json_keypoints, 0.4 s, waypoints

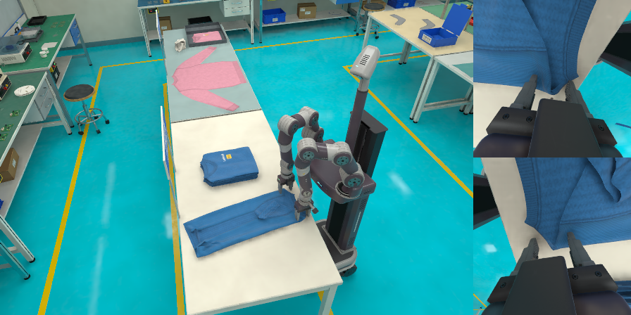R 257 -117 18, -1 0 -100, 100 0 -1, 60. L 263 104 17, 0 0 -100, -100 -1 0, 58. Base. Camera 980 1123 1536, -24 -71 -66, -93 36 -4
{"right": {"points": [257.9, -116.7, 137.8, 217.3, -117.1, 18.0, 297.1, -116.8, 17.6]}, "left": {"points": [262.2, 104.7, 137.3, 223.4, 104.1, 17.2, 301.6, 104.6, 17.5]}, "base": [0.0, 0.0, 0.000]}

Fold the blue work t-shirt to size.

{"right": {"points": [257.4, -117.7, 134.2, 217.0, -118.1, 14.4, 296.8, -117.7, 14.0]}, "left": {"points": [260.1, 106.2, 133.4, 221.4, 105.7, 13.2, 299.6, 106.2, 13.5]}}
